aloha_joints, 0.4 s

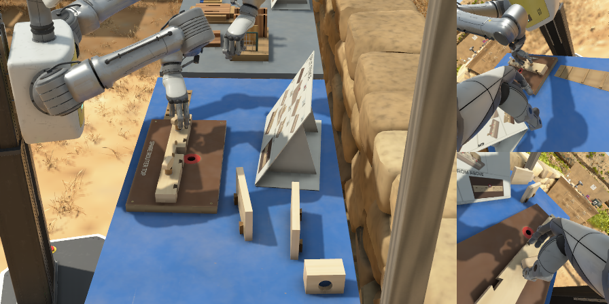R joints 111 18 -105 96 -69 95 0, 437 8 879, -1 -1 -100, -2 -100 1, 57, tips 12 13 134, 26 86 135, 7 86 135, -11 44 71. L joints 95 52 -86 66 142 -97 -101, 663 242 973, 0 0 -100, 70 71 0, 19, tips 16 -25 122, 17 -76 124, 7 -47 80, -11 -44 71. Torso joints 621. Camera 227 -1806 1923, 16 82 -54, 98 -20 -1
[1.653, 0.911, -1.498, 1.148, 2.471, -1.688, -1.766, 0.19, 0.016, -0.025, 0.122, 0.017, -0.076, 0.124, 0.007, -0.047, 0.080, -0.011, -0.044, 0.071, 1.931, 0.313, -1.825, 1.668, -1.212, 1.656, 0.007, 0.55, 0.012, 0.013, 0.134, 0.026, 0.086, 0.135, 0.007, 0.086, 0.135, -0.011, 0.044, 0.071, 0.621]

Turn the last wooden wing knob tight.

[1.654, 0.913, -1.498, 1.152, 2.472, -1.687, -1.765, 0.19, 0.016, -0.026, 0.122, 0.017, -0.076, 0.124, 0.007, -0.047, 0.079, -0.011, -0.044, 0.071, 1.922, 0.398, -1.848, 1.740, -1.261, 1.640, -0.016, 0.54, 0.012, 0.015, 0.135, 0.026, 0.086, 0.135, 0.006, 0.087, 0.135, -0.011, 0.044, 0.071, 0.621]
